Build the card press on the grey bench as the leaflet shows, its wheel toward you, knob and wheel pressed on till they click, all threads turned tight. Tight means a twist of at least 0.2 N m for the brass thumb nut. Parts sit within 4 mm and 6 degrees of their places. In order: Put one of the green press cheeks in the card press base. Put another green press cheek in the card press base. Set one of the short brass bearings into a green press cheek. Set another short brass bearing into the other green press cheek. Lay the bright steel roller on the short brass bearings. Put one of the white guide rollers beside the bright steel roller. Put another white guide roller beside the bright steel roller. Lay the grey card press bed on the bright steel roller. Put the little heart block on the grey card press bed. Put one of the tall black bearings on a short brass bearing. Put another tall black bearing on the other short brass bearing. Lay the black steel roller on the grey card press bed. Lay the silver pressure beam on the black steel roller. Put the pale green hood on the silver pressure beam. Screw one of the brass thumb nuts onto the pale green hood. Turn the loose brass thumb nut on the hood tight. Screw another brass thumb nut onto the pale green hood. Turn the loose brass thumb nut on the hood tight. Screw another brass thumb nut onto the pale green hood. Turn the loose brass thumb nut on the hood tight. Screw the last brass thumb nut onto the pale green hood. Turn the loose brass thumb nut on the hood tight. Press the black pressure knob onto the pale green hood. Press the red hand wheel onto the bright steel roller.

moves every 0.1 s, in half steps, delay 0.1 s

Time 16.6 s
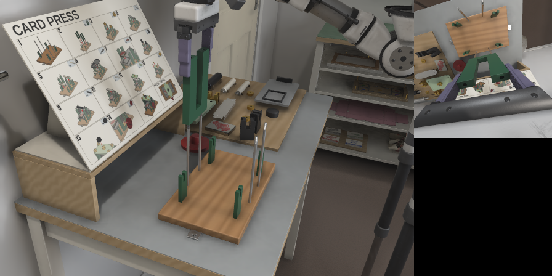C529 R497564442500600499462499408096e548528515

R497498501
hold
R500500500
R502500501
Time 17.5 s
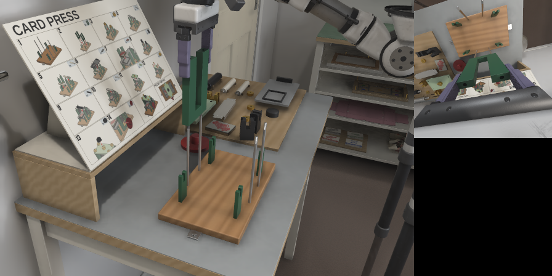C529 R497565442499600500462500408096e548528515

R500514500
R500518500
R502518501
hold
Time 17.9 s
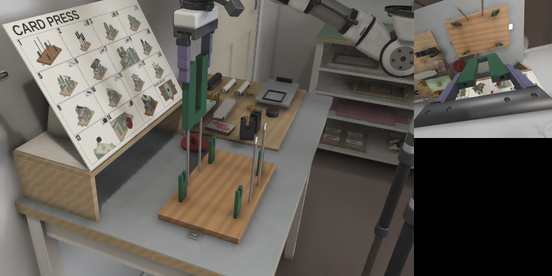C529 R497567442499600500462500408096e548529515

R500508500
hold
hold
R500506500
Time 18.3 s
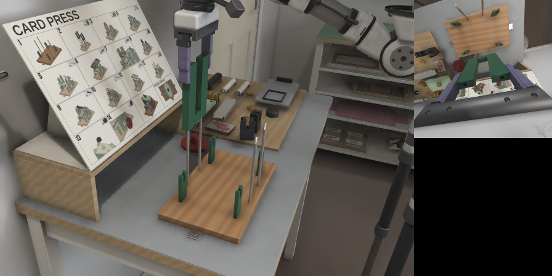C529 R497567442499600500462500408096e548529515

R500504500
R497504501
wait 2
R498504499
R499504497
hold
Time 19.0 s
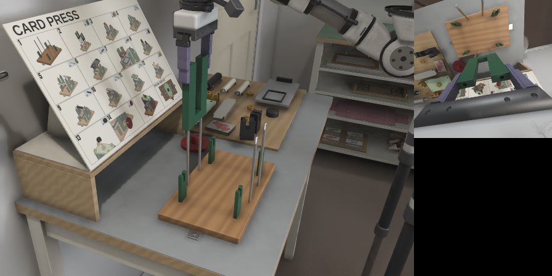C529 R497567442500600500462500408096e548529515

R501504498
R503504499
hold
R502504501
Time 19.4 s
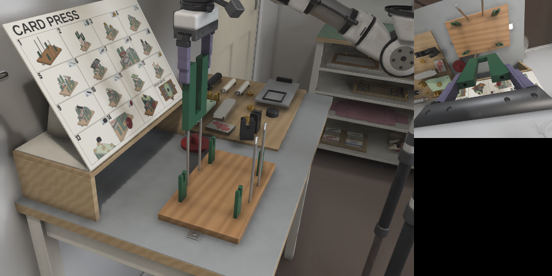C529 R498567442499600500462500408096e548529515

R502504501
R501504503
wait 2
R499504504
hold
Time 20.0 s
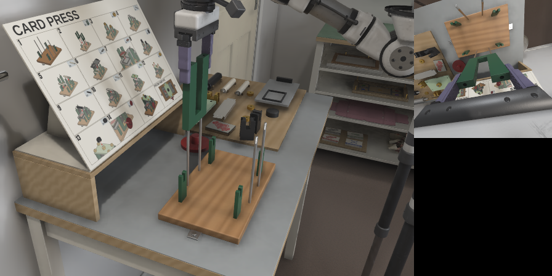C529 R498567442499600500462500408096e548529515

R497504501
hold
R500506500
hold
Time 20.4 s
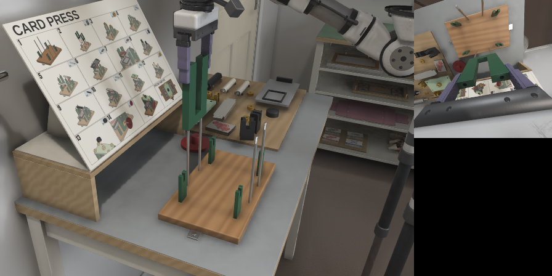C529 R497567442500600500462500408096e548529515

hold
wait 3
R497504501
R495504502
R496504501
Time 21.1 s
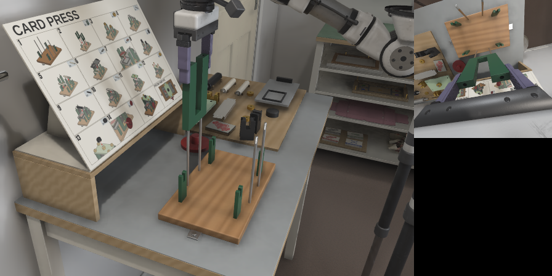C529 R497567442500600500462500408096e548529515

R499504497
hold
R501504496
hold
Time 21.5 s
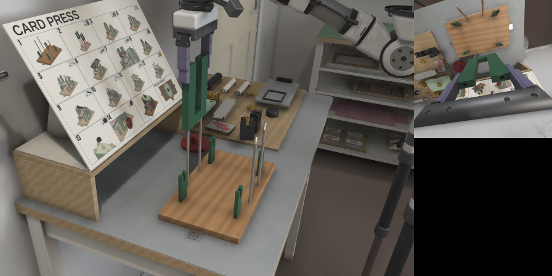C529 R497567442500600500462500408096e548529515

R503504497
R504500501
hold
R503498503
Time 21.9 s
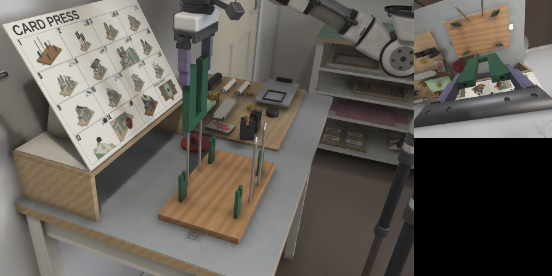C529 R498568441499600500462500408096e548529515

R503498503
R501498504
R498498506
hold
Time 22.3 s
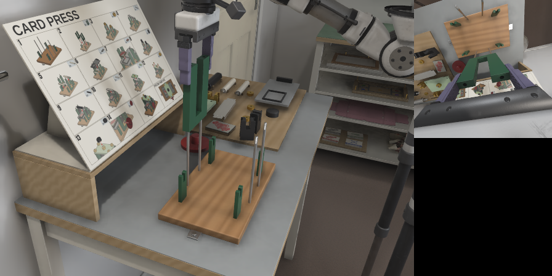C529 R498568442499600499462499408096e548530516

R497500503
hold
R497500501
R500500500
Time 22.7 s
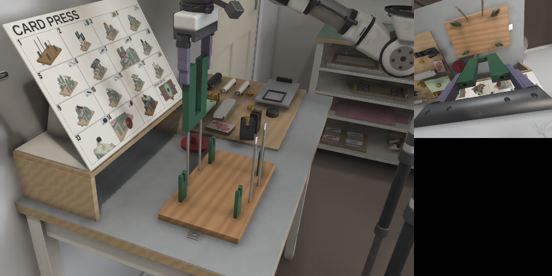C529 R497568442500600499462499408096e548530516

hold
R502502501
hold
hold
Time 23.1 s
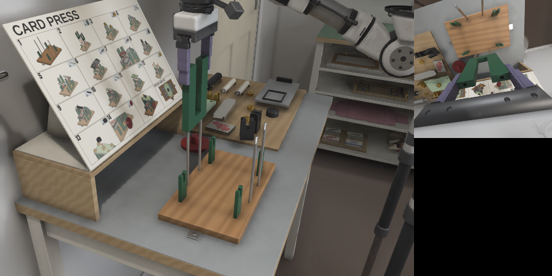C529 R497569442500600500462500408096e548530516

R500498500
R500502500
R500526500
R500554500
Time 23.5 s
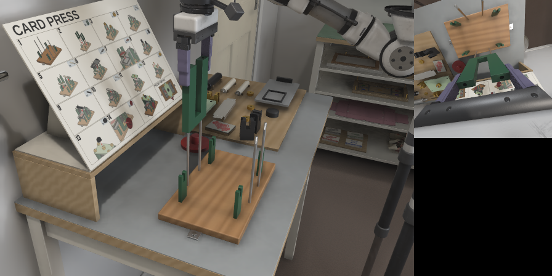C529 R497571442500600500462500408096e547531516

R499570502
R499570502
R501570503e494524513
R500570500
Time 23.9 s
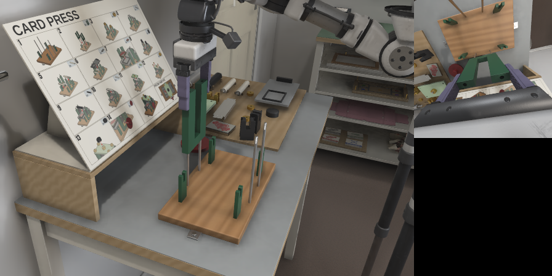C529 R497586442500600500462500408096e546537519

R500568500
R500566500
R500558500
R499546502
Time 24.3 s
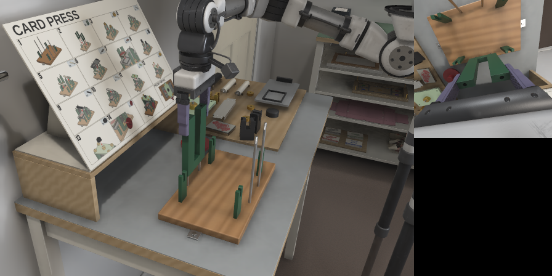C529 R497600441500600500462500408096e544543520

R499534502
R500526500
R500514500
hold
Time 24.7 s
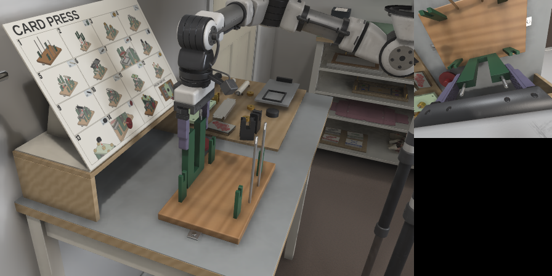C529 R498605442500600500462500408096e544546521

hold
R500502500500500500510
hold
hold
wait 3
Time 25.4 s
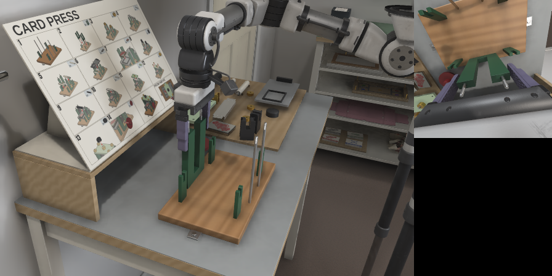C529 R498605442500600500462500408106e544546521

R500488500
R500468500
R500440500
R501412503
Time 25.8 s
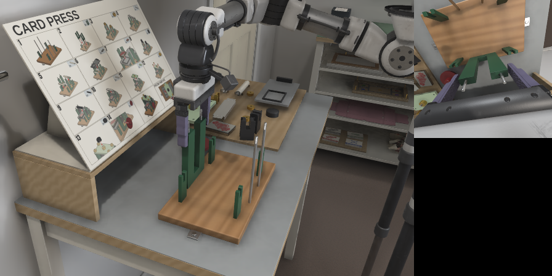C529 R497599442500600500462500408106e544543520

R506398513501504498493
R514400532499512497500
R524426559495522496480
R533458583494530494500
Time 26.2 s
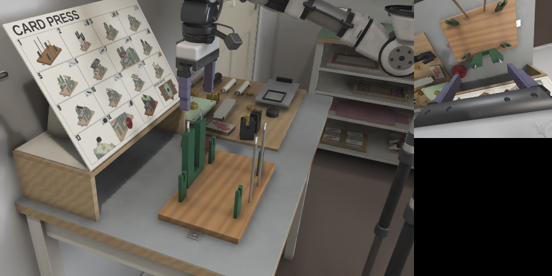C529 R500579448501600498454499411090e549534525

R538484598494536494482
R541500603494538492500
R539506602494538492487
R537506602494538492500e565500588
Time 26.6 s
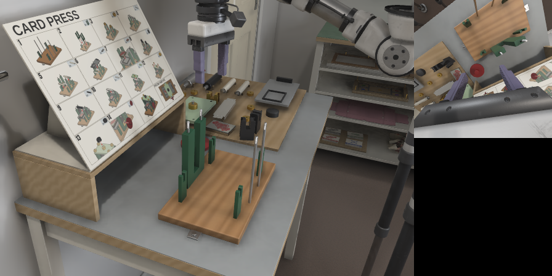C529 R508578469504600493432498426059e560533545

R531506600492538493490e570500581
R522506596492538493500
R509506592492538493491
R497504588494536494500
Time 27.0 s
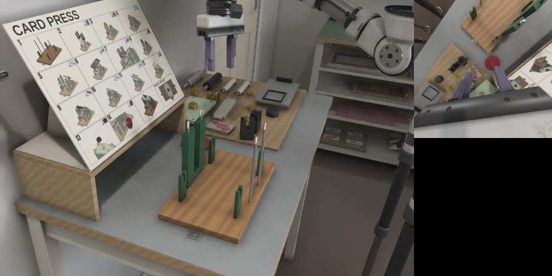C529 R512579489506599486415498448040e574534560

R485504586493536496494
R474504582493538496500
R461504577491538497497
R449504574490538499500
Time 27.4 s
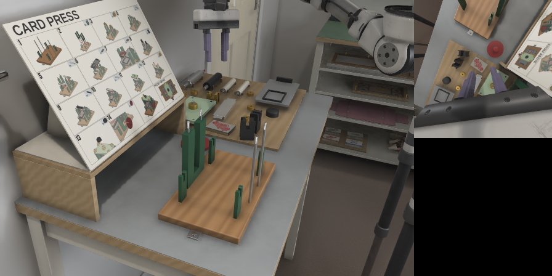C529 R507579506504598478404498473031e581537567

R439506572492538499500
R427504570492536499500
R417504564492536499500
R410504564491538501500
